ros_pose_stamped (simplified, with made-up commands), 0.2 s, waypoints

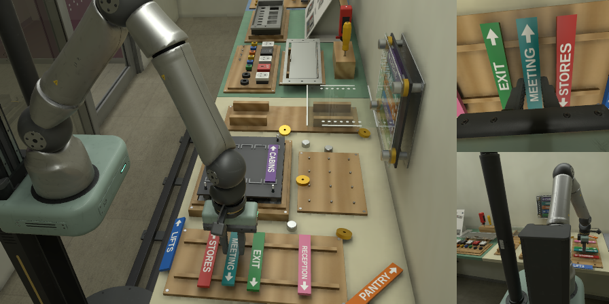R 474 -124 33, 0 -1 -100, -100 0 0, 25. Base. Camera 609 -786 786, -15 79 -59, 99 14 -7
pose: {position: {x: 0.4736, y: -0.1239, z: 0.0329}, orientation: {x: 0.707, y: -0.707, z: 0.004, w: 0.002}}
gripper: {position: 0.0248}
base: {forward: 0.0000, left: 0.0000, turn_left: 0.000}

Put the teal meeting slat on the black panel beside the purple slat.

pose: {position: {x: 0.4732, y: -0.1197, z: 0.0659}, orientation: {x: 0.707, y: -0.707, z: 0.003, w: 0.002}}
gripper: {position: 0.0000}
base: {forward: 0.0000, left: 0.0001, turn_left: 0.000}
